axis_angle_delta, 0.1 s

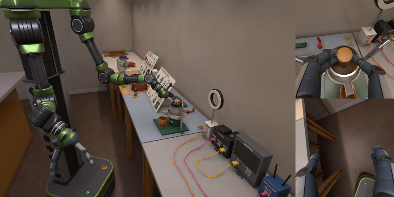R 460 -519 200, 36 -36 -86, -89 -42 -19, 126, tips 0 -75 146, 12 74 147, -12 74 147. L 758 192 185, 74 25 -62, 30 -95 -3, 28, tips 0 23 145, 12 -23 146, -12 -23 146. Base. Camera 894 -939 745, -26 86 -43, 96 29 0

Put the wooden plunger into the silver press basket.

right rotation: 0.03 1.00 -0.01 0.1
left position: -0.1 0.0 0.7; rotation: 0.26 0.96 0.03 0.1; gripper: 1.5; thumb: 0.0 -0.2 0.0; index: 0.0 0.2 -0.1; middle: 0.0 0.2 0.0
base: 0.0 0.0 0.0
